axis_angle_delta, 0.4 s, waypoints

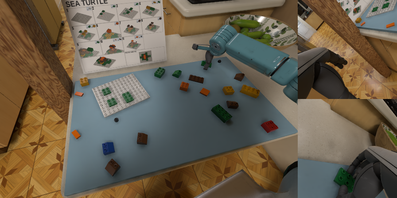R 606 -525 13, 0 0 -100, 68 -73 1, 18, tips 16 21 106, 18 63 107, 6 43 73. L 428 383 138, 0 0 -100, -91 42 0, 96, tips 15 12 123, 21 -106 124, 4 -106 125. Base. Head -24 52. Camera 198 -30 471, 56 -25 -79, -41 -91 0

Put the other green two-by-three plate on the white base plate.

right position: 0.0 0.0 1.2; gripper: 0.1; thumb: 0.0 0.5 -0.1; index: 0.1 -0.6 -0.3; middle: 0.0 0.0 -0.5
left position: 0.0 0.0 0.0
base: 0.0 0.0 0.0
